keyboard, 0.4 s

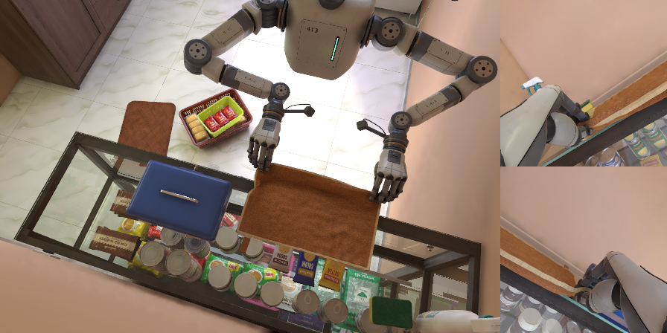R 19 933 409, -18 70 -69, -20 -71 -67, 0, tips 14 39 125, 22 50 126, 5 51 126, -13 47 122, -27 49 109. L 321 933 315, -24 69 -69, 21 73 66, 0, tips 15 -40 125, 21 -51 126, 3 -48 126, -13 -47 122, -28 -48 109. Camera 1949, -2 91 40, 100 3 0

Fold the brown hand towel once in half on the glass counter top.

R> a8 r32 s24 i14 e1 l4 L> a7 r32 s25 i14 q1 l5
